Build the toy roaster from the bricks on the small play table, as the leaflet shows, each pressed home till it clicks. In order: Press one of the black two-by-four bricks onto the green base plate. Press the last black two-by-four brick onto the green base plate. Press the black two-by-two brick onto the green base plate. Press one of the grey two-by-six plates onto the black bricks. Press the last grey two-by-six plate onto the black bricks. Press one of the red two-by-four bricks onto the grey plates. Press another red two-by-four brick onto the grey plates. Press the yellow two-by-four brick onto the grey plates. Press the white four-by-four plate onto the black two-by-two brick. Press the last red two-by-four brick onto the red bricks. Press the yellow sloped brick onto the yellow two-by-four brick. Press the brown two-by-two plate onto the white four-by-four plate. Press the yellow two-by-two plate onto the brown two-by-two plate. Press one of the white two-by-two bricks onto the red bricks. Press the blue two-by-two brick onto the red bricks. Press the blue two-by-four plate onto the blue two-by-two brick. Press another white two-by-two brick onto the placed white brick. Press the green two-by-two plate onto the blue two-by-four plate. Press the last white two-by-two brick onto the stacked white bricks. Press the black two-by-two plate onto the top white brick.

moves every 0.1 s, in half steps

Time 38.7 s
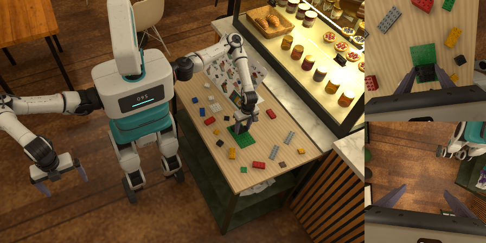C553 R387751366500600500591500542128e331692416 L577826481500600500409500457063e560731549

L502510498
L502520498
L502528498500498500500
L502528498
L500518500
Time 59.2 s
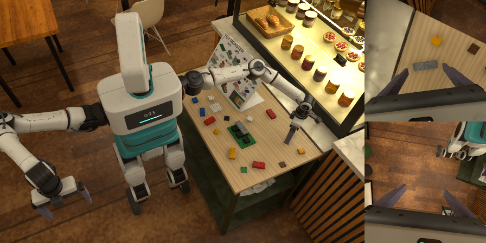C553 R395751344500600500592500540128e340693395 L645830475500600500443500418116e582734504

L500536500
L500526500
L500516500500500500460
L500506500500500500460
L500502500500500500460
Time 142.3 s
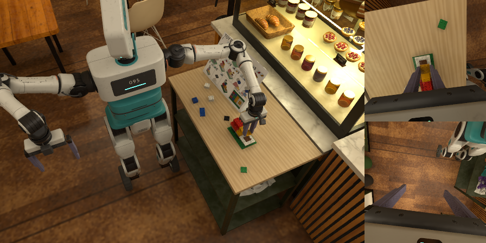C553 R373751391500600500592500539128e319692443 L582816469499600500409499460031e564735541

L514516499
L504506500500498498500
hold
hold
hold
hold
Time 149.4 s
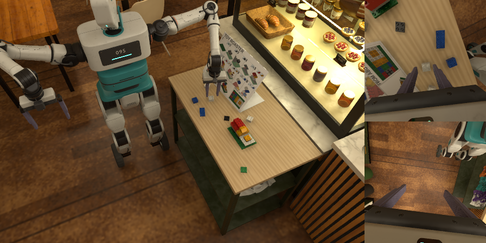C553 R351751442500600500592500539128e297692494 L540826548500600500400500491052e534725615

L498504504
hold
hold
L498518504500498500500
L497534508500494500500
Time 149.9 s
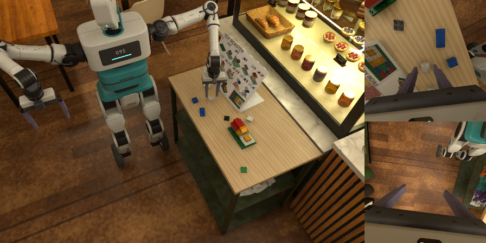C553 R351751442500600500592500539128e297692494 L539829549500600500400500491052e534725614

L497536506
L500530502
L500524500
L500514500
L500506500500500500500
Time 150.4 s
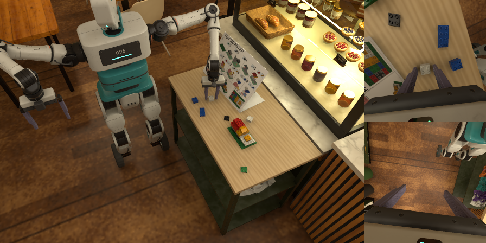C553 R351751442500600500592500539128e297692494 L539835549500600500401500489052e535727612

hold
hold
L500500500500500500460
L500500500500500500460
L500500500500500500460
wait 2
L500500500500500500468
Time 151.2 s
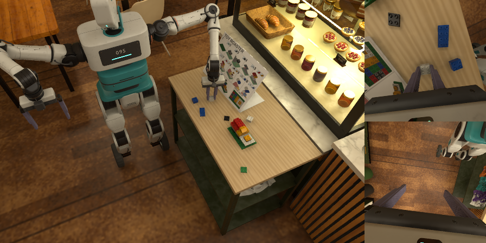C553 R351751442500600500592500539128e297692494 L539836549500600500401500489031e535727612

L500496500
L500474500
L505452494
L521450470500494500500
L537460441502488500500
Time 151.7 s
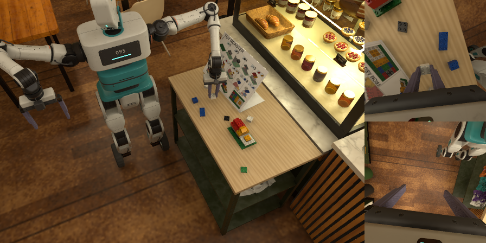C553 R351751443500600500592500539128e297692494 L542826544500600500401500486031e535726613

L547468426502486500500
L549470422500488500500
L547470422498488500500
L547472424500486498500
L547474422500486498500
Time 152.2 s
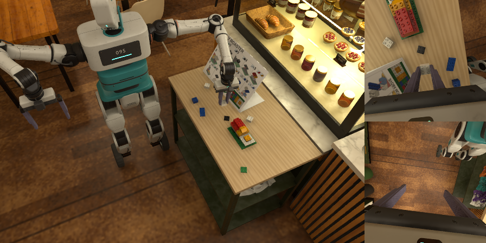C553 R351751442500600500592500539128e297692494 L555818523499600501404499473031e541734597

L547476420500486498500e513518425
L547478418500486498500e509510418
L545482420498488498500
L543488423498488498500
L538494429500488498500
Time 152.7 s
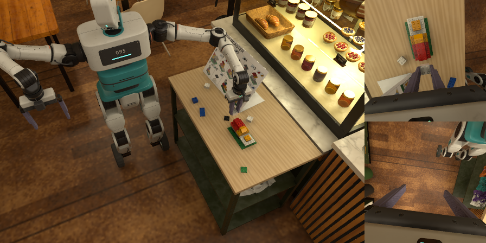C553 R351751442500600500592500539128e297692494 L568813501498600500408499461031e543739573

L531502444500492498500
L521508464498494498500
L512506483
hold
hold
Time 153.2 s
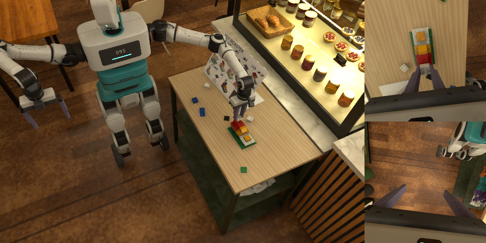C553 R351751442500600500592500539128e297692494 L572814494499600500410499457031e542740563

hold
L500506502
L500512502502502498500
L500512500
L500510500
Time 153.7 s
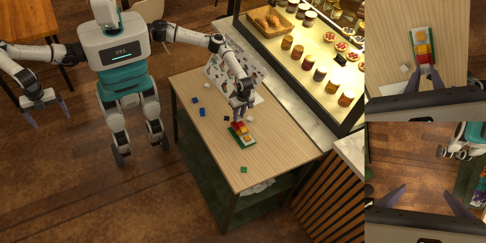C553 R351751442500600500592500539128e297692494 L572816494500600501409501458031e541741562

L500506500
L500504500
L500506500
L500508500
L500512500
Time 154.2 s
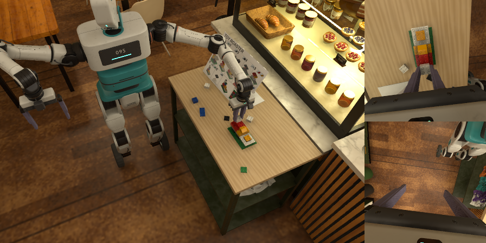C553 R351751442500600500592500539128e297692494 L572817494500600501409500458031e541741562

L500518500
L500522500
L500522500
L500524500500500500500
hold
hold
